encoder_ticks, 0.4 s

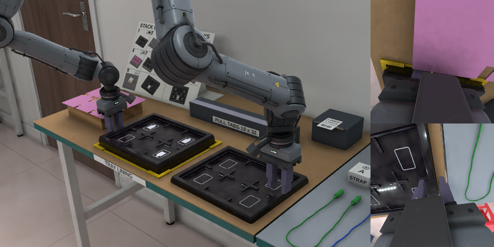R joints -37 33 19 91 -55 -43 49, 158 -489 48, 0 0 -100, -2 -100 0, 32. L joints -36 16 -22 102 1 -63 118, 143 187 12, 0 0 -100, 100 5 0, 30. Torso joints 653. Base. Camera -727 -1087 732, 62 66 -42, 70 -71 -7
1621,2418,2263,3087,1421,1560,2609,32,1635,2228,1801,3210,2063,1331,3395,30,653,0,0,2048

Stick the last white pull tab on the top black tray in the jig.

1620,2418,2263,3088,1421,1560,2609,32,1631,2232,1795,3208,2071,1335,3394,30,652,0,0,2048
